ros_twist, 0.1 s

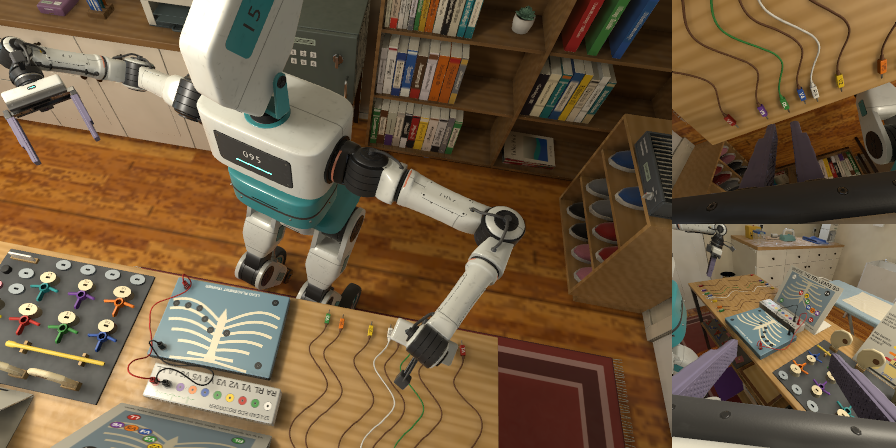R 309 -431 353, 42 79 -44, 88 -47 0, 128. L 245 502 131, -40 -3 -92, 5 -100 1, 20. Base. Camera 639 459 1145, -48 -24 -84, -47 88 2

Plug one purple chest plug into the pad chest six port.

right_twist: {linear: {x: 0.000, y: 0.000, z: 0.000}, angular: {x: 0.00, y: 0.00, z: 0.00}}
right_gripper: {position: 0.128}
left_twist: {linear: {x: -0.107, y: 0.121, z: -0.090}, angular: {x: -0.09, y: 0.49, z: 0.44}}
left_gripper: {position: 0.020}
cmd_vel: {linear: {x: 0.000, y: 0.000}, angular: {z: 0.00}}
